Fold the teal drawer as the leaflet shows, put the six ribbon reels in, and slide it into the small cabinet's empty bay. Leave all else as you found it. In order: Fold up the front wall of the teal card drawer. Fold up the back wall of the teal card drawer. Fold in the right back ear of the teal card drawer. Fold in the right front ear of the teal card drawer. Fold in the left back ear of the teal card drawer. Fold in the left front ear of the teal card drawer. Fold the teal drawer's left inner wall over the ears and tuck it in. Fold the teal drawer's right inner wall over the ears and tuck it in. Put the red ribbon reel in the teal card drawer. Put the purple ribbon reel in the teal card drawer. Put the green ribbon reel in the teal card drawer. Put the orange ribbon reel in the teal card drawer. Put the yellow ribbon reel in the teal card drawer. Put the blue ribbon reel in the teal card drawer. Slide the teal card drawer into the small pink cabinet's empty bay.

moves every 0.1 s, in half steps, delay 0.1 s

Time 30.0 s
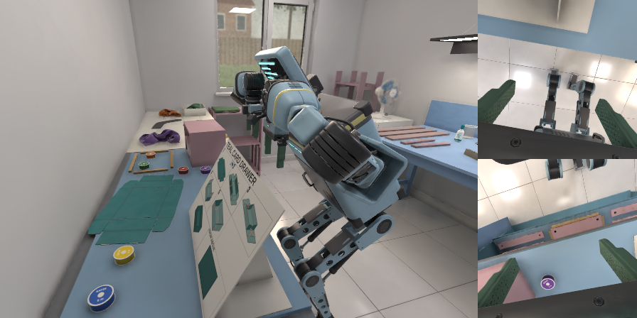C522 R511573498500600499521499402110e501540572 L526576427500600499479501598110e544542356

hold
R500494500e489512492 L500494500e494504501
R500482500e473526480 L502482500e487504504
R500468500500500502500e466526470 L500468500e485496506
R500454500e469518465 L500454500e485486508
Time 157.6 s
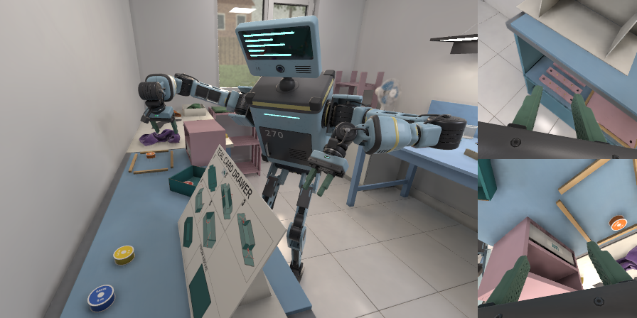C522 R414576509507589545401500515079e425527560 L555595409447570452433500574041e661552431

R489508512498506501500
R479518526496510501500
R465530544491514501500
R452538554489520502500
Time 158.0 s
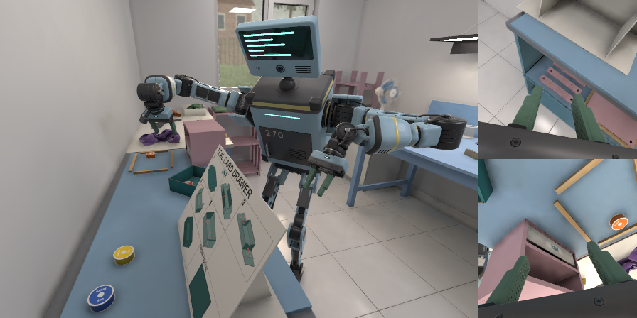C522 R410579512509590542402500520079e423531566 L555595409447570452433500574041e661552431

R447544561488524503500
R445546565486524505500
R445544565487524506500
R444544563489524505500
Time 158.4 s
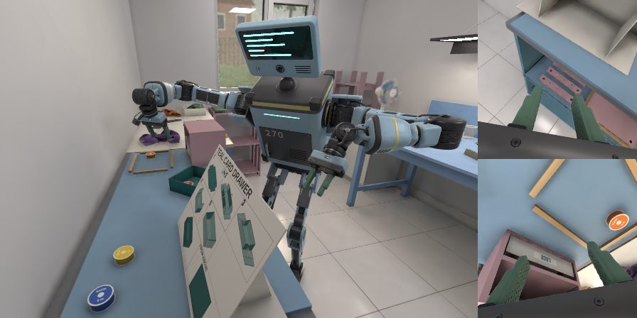C522 R400588525512594533406500535079e423538578 L555595409447570452433500574041e661552431

R443546561489524505500e507546553
R442546564490524507500
R443544566488524508500
R444542563488524508500
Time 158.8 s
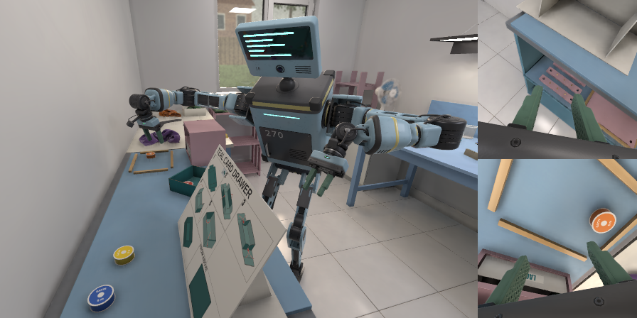C522 R387598539514596522415500552079e425547590 L555595409447570452433500574041e661552431

R444542560490524507500
R448540555491520508500
R461530542493516507500
R474520530496512505500
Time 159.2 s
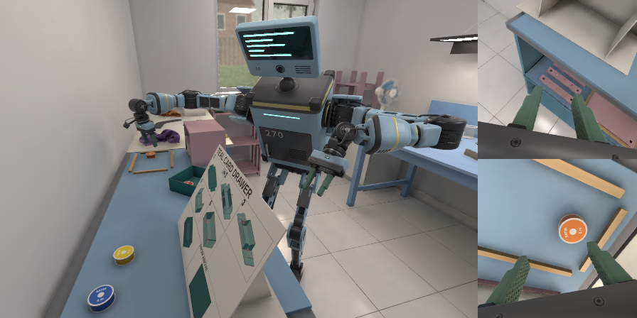C522 R375607553511599512425500566079e427552597 L555595409447570452433500574041e661552431

R487510513
hold
hold
R500500500
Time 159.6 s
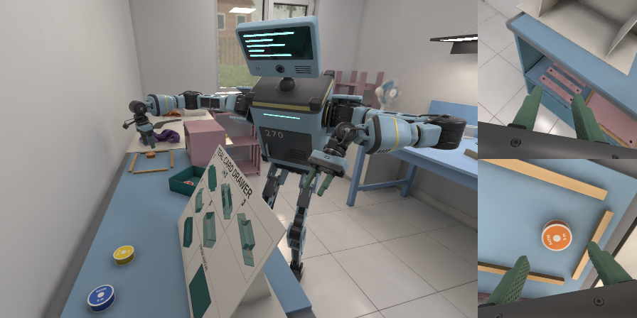C522 R372610557510599510429500570079e428553598 L555595409447570452433500574041e661552431

R498502501500500500494
R498516501
R498534501500500500491
R498548501
